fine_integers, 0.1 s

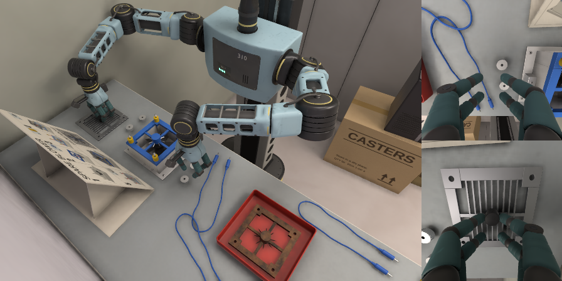R 474 -373 23, 0 0 -100, 0 -100 0, 21, tips 19 -18 131, 19 19 132, -19 19 131, -19 -18 131. L 470 103 86, 0 0 -100, 0 -100 0, 27, tips 18 22 131, 19 -22 131, -19 -21 131, -19 21 131. Base. Camera 786 460 806, -47 -41 -78, -63 78 -3
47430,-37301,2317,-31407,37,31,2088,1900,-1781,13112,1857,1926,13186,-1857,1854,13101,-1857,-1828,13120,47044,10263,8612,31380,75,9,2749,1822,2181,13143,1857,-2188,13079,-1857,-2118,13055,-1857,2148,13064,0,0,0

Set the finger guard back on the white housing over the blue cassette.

47441,-37271,2332,-31410,29,27,2065,1800,-1816,13101,1857,1913,13149,-1857,1354,13101,-1857,-1328,13120,47056,10270,8602,31376,74,8,2747,1823,2176,13147,1857,-2164,13077,-1857,-2115,13029,-1857,2099,13025,11,23,4
